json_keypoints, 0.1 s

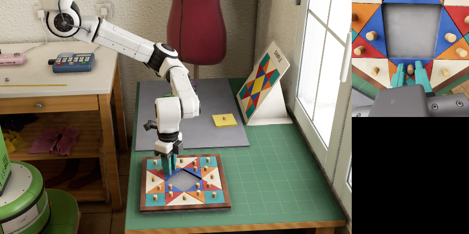R 664 -303 771, 0 0 -100, -55 -83 0, 20. Base. Camera 653 -1467 1652, 3 86 -51, 100 -5 -3
{"arm": {"points": [664.1, -303.8, 890.7, 674.8, -286.4, 770.7, 652.5, -320.2, 770.7]}, "base": [0.0, 0.0, 0.000]}

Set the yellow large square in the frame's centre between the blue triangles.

{"arm": {"points": [664.1, -303.8, 894.6, 676.2, -284.3, 774.6, 651.2, -322.2, 774.5]}}
